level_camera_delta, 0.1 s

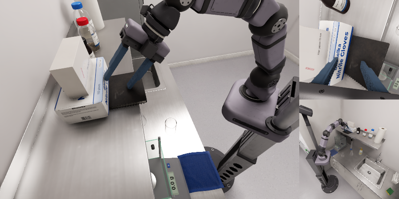R -116 300 346, -65 74 -17, 71 67 19, 70. Camera 1763, -6 76 65, 100 7 0

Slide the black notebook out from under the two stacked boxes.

R506497500499500503485
